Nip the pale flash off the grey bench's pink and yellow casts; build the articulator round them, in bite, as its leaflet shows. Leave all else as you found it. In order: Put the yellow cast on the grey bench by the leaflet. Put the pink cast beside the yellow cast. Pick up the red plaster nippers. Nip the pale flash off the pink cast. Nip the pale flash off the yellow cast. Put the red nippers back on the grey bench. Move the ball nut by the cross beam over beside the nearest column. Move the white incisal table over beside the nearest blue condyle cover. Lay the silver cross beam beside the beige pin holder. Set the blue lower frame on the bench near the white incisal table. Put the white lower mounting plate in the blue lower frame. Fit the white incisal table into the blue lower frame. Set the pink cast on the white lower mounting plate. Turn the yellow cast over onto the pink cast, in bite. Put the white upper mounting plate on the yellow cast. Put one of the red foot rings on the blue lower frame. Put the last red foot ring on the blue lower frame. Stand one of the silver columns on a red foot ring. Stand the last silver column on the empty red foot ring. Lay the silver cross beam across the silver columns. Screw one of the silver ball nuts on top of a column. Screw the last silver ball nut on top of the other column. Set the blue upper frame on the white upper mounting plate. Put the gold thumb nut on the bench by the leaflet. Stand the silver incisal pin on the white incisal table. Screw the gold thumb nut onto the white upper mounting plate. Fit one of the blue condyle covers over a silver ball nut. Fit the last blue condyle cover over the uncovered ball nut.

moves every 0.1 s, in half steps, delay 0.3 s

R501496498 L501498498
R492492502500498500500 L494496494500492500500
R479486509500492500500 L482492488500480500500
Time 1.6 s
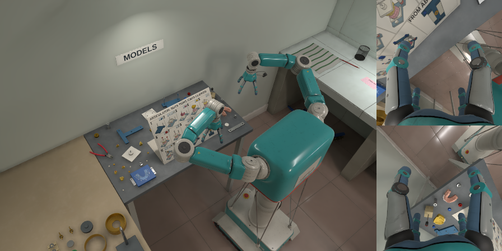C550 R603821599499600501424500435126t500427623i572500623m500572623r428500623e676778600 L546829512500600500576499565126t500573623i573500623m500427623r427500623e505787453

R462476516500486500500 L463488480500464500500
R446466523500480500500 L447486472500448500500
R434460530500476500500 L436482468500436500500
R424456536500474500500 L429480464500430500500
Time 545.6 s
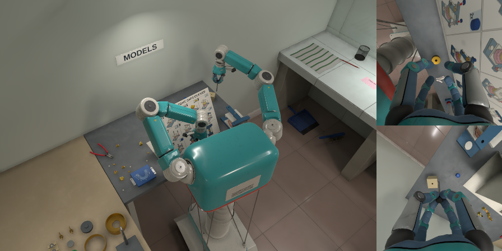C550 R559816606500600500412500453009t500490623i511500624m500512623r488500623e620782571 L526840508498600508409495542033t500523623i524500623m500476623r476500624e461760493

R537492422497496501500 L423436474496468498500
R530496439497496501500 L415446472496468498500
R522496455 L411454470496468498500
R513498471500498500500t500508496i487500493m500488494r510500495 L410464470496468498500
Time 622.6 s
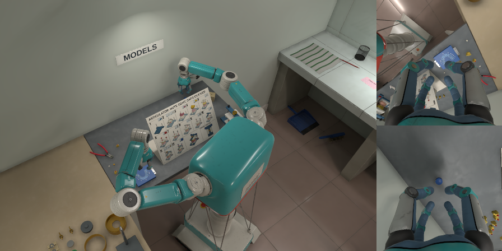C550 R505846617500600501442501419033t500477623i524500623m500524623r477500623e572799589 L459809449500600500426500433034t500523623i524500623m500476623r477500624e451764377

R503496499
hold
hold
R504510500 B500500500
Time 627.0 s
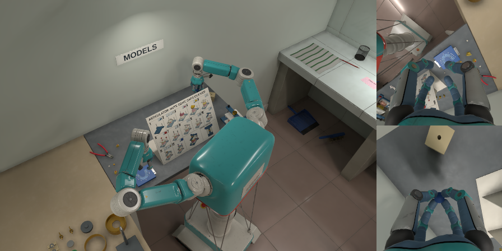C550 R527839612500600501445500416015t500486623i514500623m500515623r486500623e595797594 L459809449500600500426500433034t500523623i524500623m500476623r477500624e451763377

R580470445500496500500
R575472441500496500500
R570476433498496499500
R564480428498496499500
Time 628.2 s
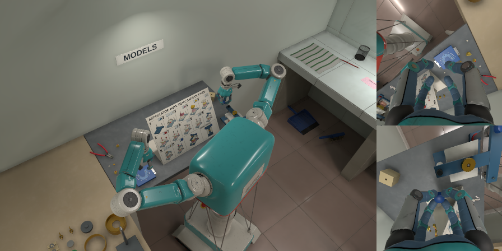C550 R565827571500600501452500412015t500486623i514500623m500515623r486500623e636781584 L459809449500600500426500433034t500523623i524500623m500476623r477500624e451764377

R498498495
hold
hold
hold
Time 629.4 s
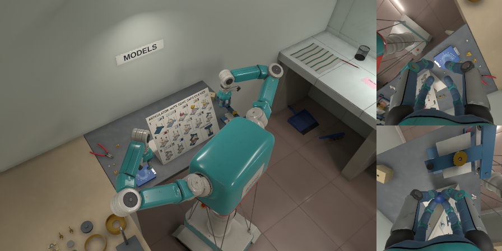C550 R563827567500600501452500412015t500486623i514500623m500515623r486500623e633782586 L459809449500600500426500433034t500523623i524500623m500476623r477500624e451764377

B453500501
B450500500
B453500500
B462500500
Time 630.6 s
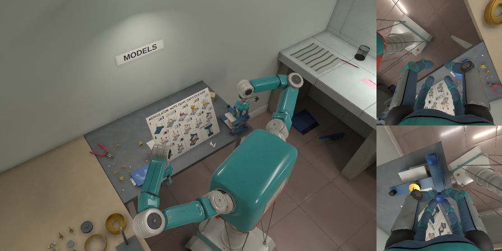C550 R587827546500600501452500412015t500486623i514500623m500515623r486500623e657782566 L483809429500600500426500433034t500523623i523500623m500476623r477500624e475764357

R481510485
R475518480
R472524480t500506498i489500495
R481522485
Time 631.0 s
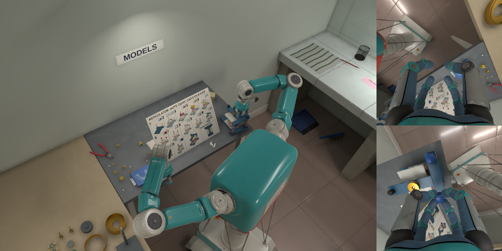C550 R586828545500600501452500412015t500486623i514500623m500515623r486500623e655783566 L483809429500600500426500433034t500523623i523500623m500476623r477500624e475764357

R490518490
R496512495
R498508499
R500508500
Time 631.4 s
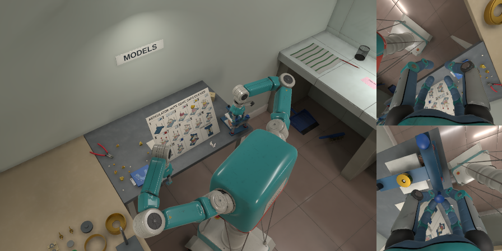C550 R580833542500600501452500412015t500486623i514500623m500515623r486500623e647787570 L483809429500600500426500433034t500523623i523500623m500476623r477500624e475764357

R503510499
R503512499
R500512500
R500508500
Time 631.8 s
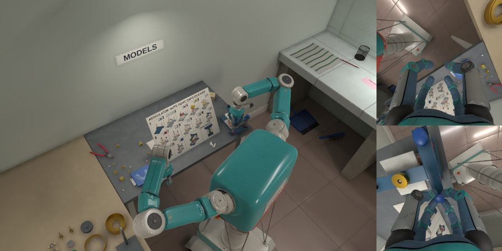C550 R580836541500600500452500412015t500486623i514500623m500515623r486500623e646788571 L483809429500600500426500433034t500523623i523500623m500476623r477500624e474764357

hold
hold
hold
R501502498
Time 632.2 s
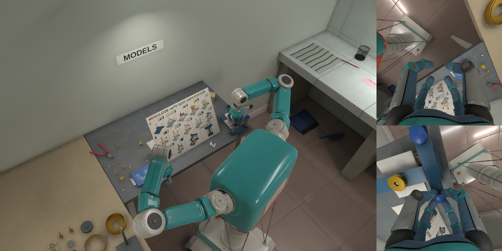C550 R580838541499600500452500412015t500486623i514500623m500515623r486500623e646790571 L483809429500600500426500433034t500523623i523500623m500476623r477500624e474764357

hold
hold
hold
R503500499t500503498i495500497m500495498r505500498
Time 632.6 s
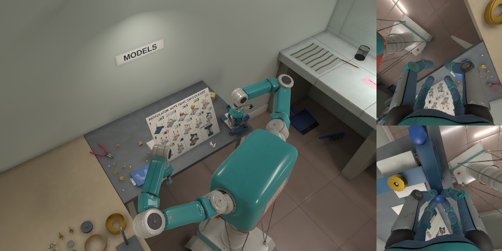C550 R580838541499600501452500412015t500486623i514500623m500515623r486500623e646790571 L483809429500600500426500433034t500523623i523500623m500476623r477500624e474764357

Rt500499500i499500500m500499500r501500500
R501498498t500498500i502500500m500501500r499500500
Rt500497500i503500500m500503500r497500500
Rt500497500i504500500m500504500r496500500
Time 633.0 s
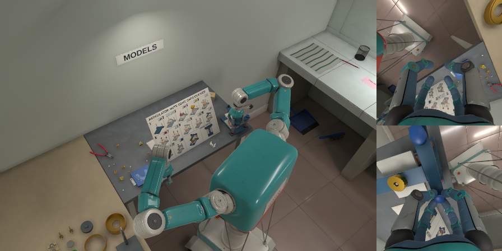C550 R580838541499600501452500412016t500486623i515500623m500515623r485500623e647790571 L483809429500600500426500433034t500523623i523500623m500476623r477500624e474764357

Rt500497500
Rm500502500r498500500
Rt500498500
hold
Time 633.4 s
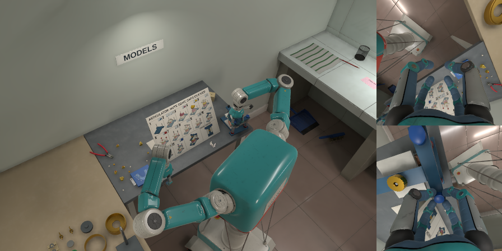C550 R580838541500600500452500412022t500482623i518500623m500518623r482500623e646790571 L483809429500600500426500433034t500523623i523500623m500476623r477500624e474764357

hold
R502494501
R502488501
R501482498
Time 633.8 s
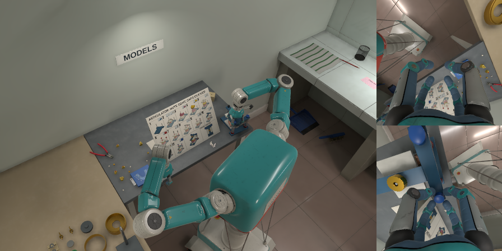C550 R580838541500600500452500412025t500480623i519500623m500519623r481500623e646790571 L483809429500600500426500433034t500523623i523500623m500476623r477500624e474764357

R501480498
R500484500
Rr499500500
hold
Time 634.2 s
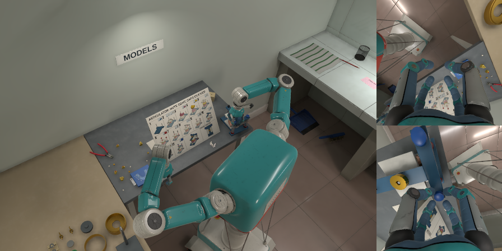C550 R580836541500600500452500412026t500480623i519500623m500519623r481500623e646789571 L483809429500600500426500433034t500523623i523500623m500476623r477500624e474764357

R501498498
hold
Rm500501500
hold
R503498499
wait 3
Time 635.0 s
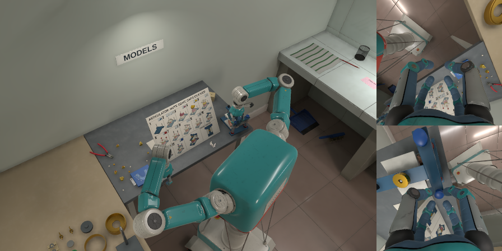C550 R580835541500600500452500412026t500480623i519500623m500520623r480500623e646788571 L483809429500600500426500433034t500523623i523500623m500476623r477500624e474764357

R501498498t500505500i495500500m500495500r505500500
hold
Rt500506500i495500500m500495500r505500500
Rt500506500i494500500m500495500r505500500
Rt500505500i494500500m500495500r505500500
Rt500506500i494500500m500495500r505500500
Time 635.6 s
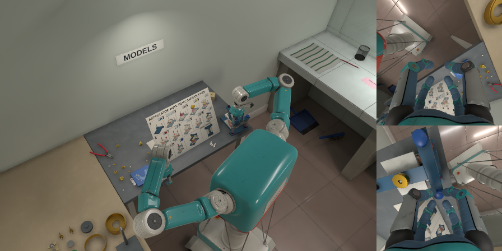C550 R580835541500600500452500412020t500483623i517500623m500517623r483500623e647788571 L483809429500600500426500433034t500523623i523500623m500476623r477500624e474764357

Rt500506500i494500500m500494500r506500500
Rt500506500i494500500m500494500r506500500
Rt500505499i494500499m500494499r506500499
Rm500494499r506500499
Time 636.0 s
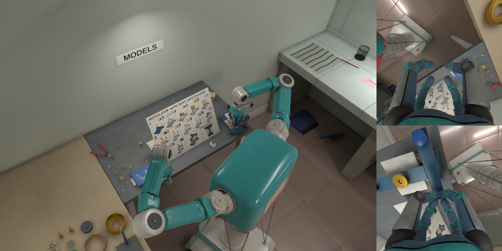C550 R580835541500600500452500412009t500490624i510500624m500512623r488500623e647788571 L483809429500600500426500433034t500523623i523500623m500476623r477500624e474764357

Rt500506497i491500495m500493496r507500496
Ri491500495m500493496r508500496
Rt500506497m500493496
Rt500506497
Rt500509495i488500493m500490494r511500494
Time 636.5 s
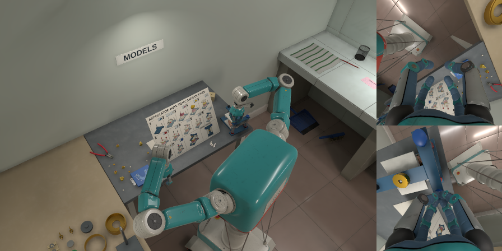C550 R580835541500600500452500412000t500494624i507500625m500507624r492500624e647788571 L483809429500600500426500433034t500523623i523500623m500476623r477500624e474764357

Ri486500493m500489494r512500493
Ri488500494m500490495r511500495
R501502498t500508496r510500495
R500506500
R500510500r510500494
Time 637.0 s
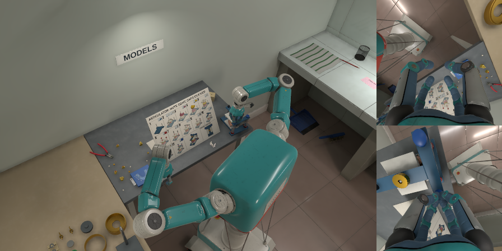C550 R580835541500600500452500412000t500494624i507500624m500507623r493500624e647788571 L483809429500600500426500433034t500523623i523500623m500476623r477500624e474764357

R500514500
R500518500
R500522500
R500524500
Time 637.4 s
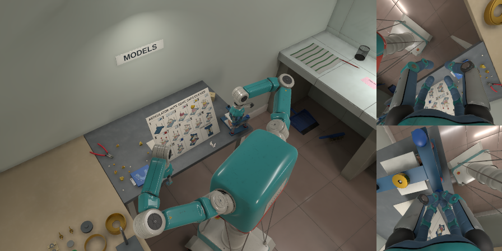C550 R580835541499600501452500412000t500494624i507500624m500507624r493500624e647788571 L483809429500600500426500433034t500523623i523500623m500476623r477500624e475764357

R500526500
R500528500
hold
hold
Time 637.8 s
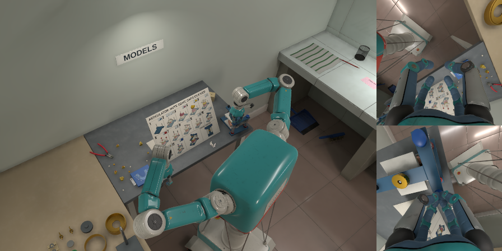C550 R580835541499600501452501412000t500494624i507500624m500507624r493500624e647789571 L483809428500600500426500433034t500523623i523500623m500476623r477500624e474764357

R500516500
R500504500
R504488502
R509474505
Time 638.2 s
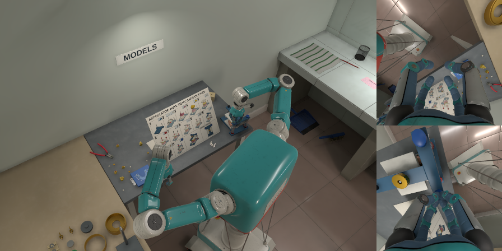C550 R580835541499600501452501412000t500494624i507500624m500507624r493500624e647789571 L483809428500600500426500433034t500523623i523500623m500476623r477500624e474764357

R526468514t500509495i487500493m500490494r511500494
R546472525t500510495i486500492m500488493r513500493
R563482534t500511494i484500491m500487492r514500492
R571492541t500511493i483500490m500486491r515500491
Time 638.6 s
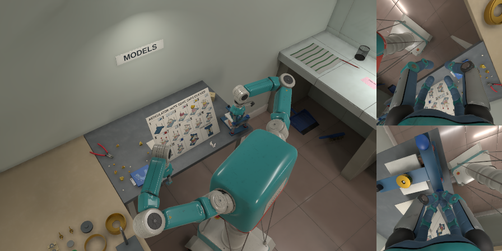C550 R582832542500600500452500412000t500494624i507500625m500507624r493500624e648787570 L483809429500600500426500433034t500523623i523500623m500476623r477500624e474764357

R566500538t500512492i482500488m500485490r516500490
R554506531t500513492i481500488m500484490r517500489
R535510519t500511494i484500490m500487492r514500492
R519508510t500505497i493500496m500495497r506500497
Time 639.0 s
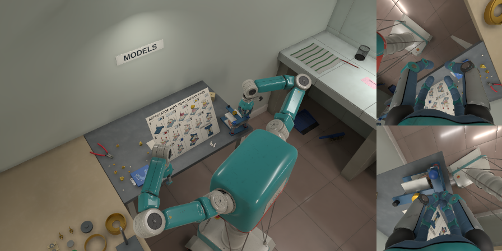C550 R595829550499600501452500412000t500495624i507500624m500506623r493500623e665779560 L483809429500600500426500433034t500523623i523500623m500476623r477500624e474764357

R507504504
Rt500505497i493500496m500495497r506500497
Rt500505497r506500497
hold
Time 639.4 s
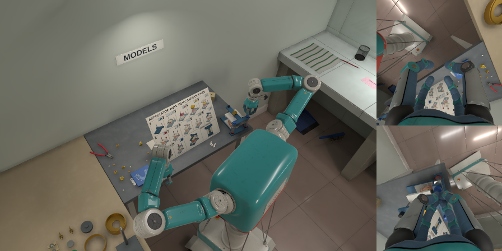C550 R602832554499600501452500412000t500494624i507500624m500507623r493500624e674773551 L483809429500600500426500433034t500523623i523500623m500476623r477500624e474764357

hold
R499504502t500505497i493500496
R498512504
R498516504
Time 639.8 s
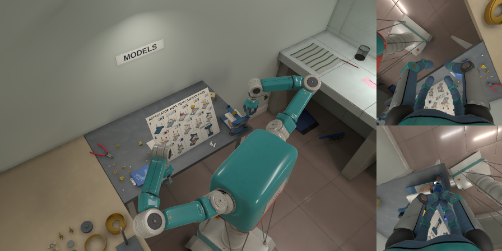C550 R602832554500600501452500412000t500494624i507500624m500507623r492500624e674773551 L483809429500600500426500433034t500523623i523500623m500476623r477500624e474764357

R499514502r505500497
R500512500t500504497
R501510498
R501512498i494500497m500495497
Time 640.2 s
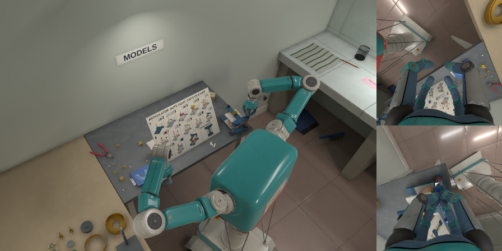C550 R601835555500600501452500412000t500494624i507500624m500507623r492500624e674773552 L483809429500600500426500433034t500523623i523500623m500476623r477500624e474764357

R500518500
R500520500
R500524500
R500526500t500510495i486500493m500487493r513500493
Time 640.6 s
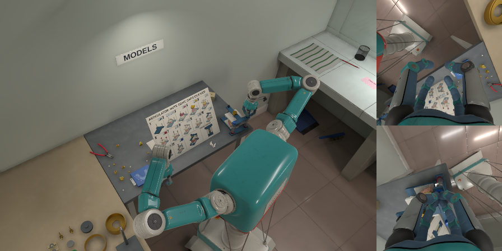C550 R601836555499600501452501412000t500494623i507500623m500507623r492500623e674773552 L483809429500600500426500433034t500523623i523500623m500476623r477500624e475764357

R500528500t500521485i470500477m500472478r529500478
Rt500527479i463500466m500465467r536500467
Rt500527478i463500465m500465466r536500466
Ri463500464m500465465r536500465
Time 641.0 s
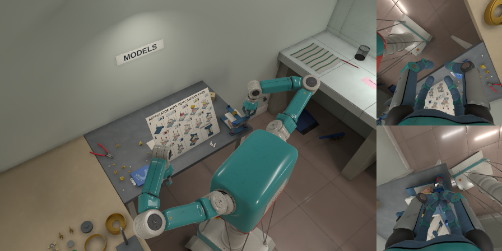C550 R601836555499600502452501412000t500495622i507500623m500506622r493500622e674774552 L483809428500600500426500433034t500523623i523500623m500476623r477500624e474764357

Rt500528477i462500463m500465464r536500464
R500522500
R500508500t500517487i473500478m500476479r526500479
R500490500t500493498i500500496m500503496r498500496
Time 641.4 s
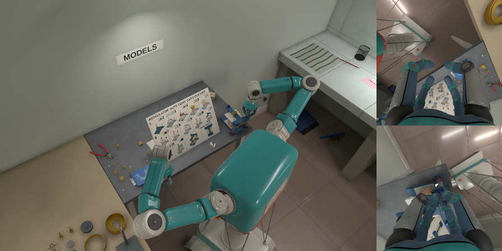C550 R601836555499600502452501412000t500496622i506500622m500505622r494500622e674774552 L483809428500600500426500433034t500523623i523500623m500476623r477500624e474764357

R503474504t500476501i523500501m500524501r477500501
R508462511i525500501m500526502r475500501
R517456527t500480502r479500503
R526458548
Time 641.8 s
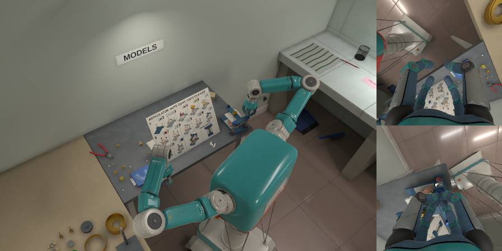C550 R601835555500600501452500412001t500492621i507500621m500507620r492500621e674774552 L483809429500600500426500433034t500523623i523500623m500476623r477500624e474764357

R531466560
R536478565r498500500
R536488567
R535494569500500500500
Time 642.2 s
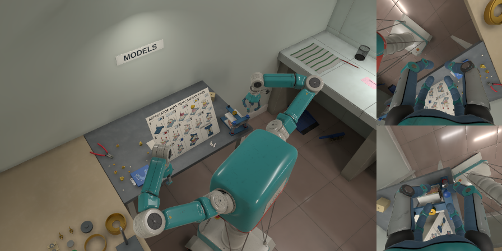C550 R605826563499600501452500412048t500469623i530500623m500531623r470500623e676771548 L483809429500600500426500433034t500523623i523500623m500476623r477500624e474764357

R533498561
R528500549
R520502535
R512502525
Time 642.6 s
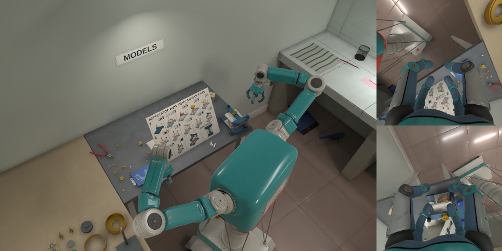C550 R613824578499600500452500412050t500468623i531500623m500532623r469500623e678769545 L483809429500600500426500433034t500523623i523500623m500476623r477500624e474764357

R505500512
hold
R501498498
hold
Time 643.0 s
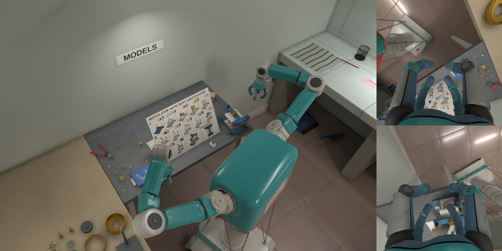C550 R616825585500600501452500412050t500468623i531500623m500532623r469500623e678769545 L483809429500600500426500433034t500523623i523500623m500476623r477500624e474764357

hold
hold
hold
hold
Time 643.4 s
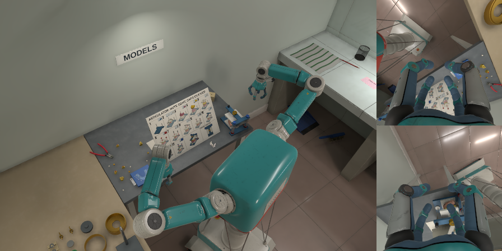C550 R617825585500600501452501412050t500468623i531500623m500532623r469500623e678769546 L483809429500600500426500433034t500523623i523500623m500476623r477500624e474764357

hold
hold
hold
hold
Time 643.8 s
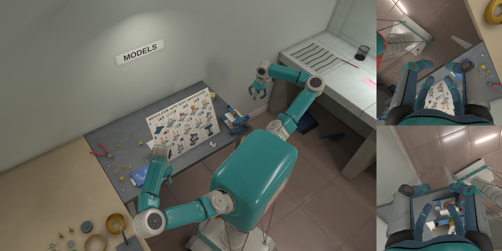C550 R617825585500600501452501412050t500468623i531500623m500532623r469500623e678769546 L483809429500600500426500433034t500523623i523500623m500476623r477500624e474764357

hold
hold
hold
hold
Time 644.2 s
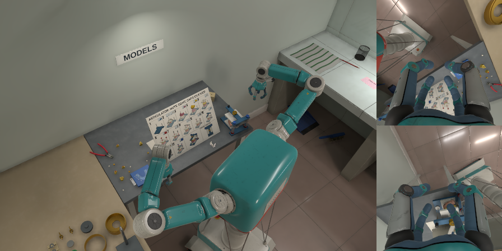C550 R617825585500600501452501412050t500468623i531500623m500532623r469500623e678769546 L483809429500600500426500433034t500523623i523500623m500476623r477500624e474764357

hold
hold
hold
hold
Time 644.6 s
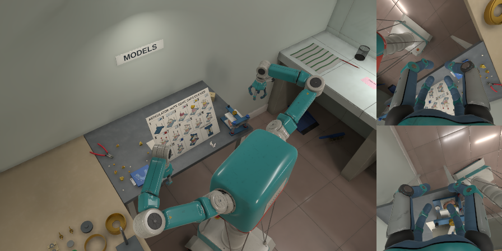C550 R617825585500600501452501412050t500468623i531500623m500532623r469500623e678769546 L483809429500600500426500433034t500523623i523500623m500476623r477500624e474764357

done
